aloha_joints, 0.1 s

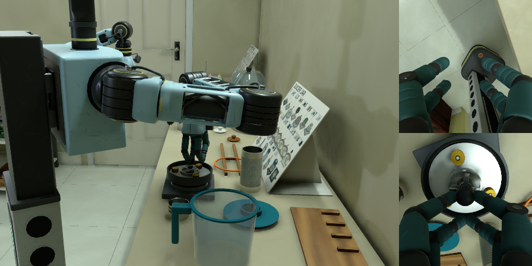R joints 83 35 -89 127 -98 93 -130, 334 -71 100, 3 -4 -100, 74 67 0, 18, tips 18 -17 130, 19 17 131, -19 6 127, -19 -5 127. L joints 123 106 -98 133 -80 112 -32, 288 393 215, 0 0 -100, 47 -88 1, 42, tips 18 29 131, 19 -29 131, -19 -29 131, -19 29 131. Torso joints 676. Base. Camera -199 -992 521, 48 82 -31, 87 -50 2
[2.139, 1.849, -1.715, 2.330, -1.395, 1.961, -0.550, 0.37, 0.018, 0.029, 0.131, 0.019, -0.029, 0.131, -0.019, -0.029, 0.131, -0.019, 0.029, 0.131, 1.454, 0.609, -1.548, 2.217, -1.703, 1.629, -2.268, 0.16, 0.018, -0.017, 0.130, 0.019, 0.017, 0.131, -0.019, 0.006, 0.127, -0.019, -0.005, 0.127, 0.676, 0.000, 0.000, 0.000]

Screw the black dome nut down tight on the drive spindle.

[2.139, 1.842, -1.717, 2.327, -1.394, 1.960, -0.547, 0.38, 0.018, 0.029, 0.131, 0.019, -0.029, 0.131, -0.019, -0.030, 0.131, -0.019, 0.029, 0.131, 1.419, 0.632, -1.527, 2.229, -1.697, 1.656, -1.660, 0.02, 0.019, -0.003, 0.125, 0.019, -0.004, 0.122, -0.019, -0.002, 0.123, -0.019, 0.004, 0.123, 0.675, 0.000, 0.000, 0.000]
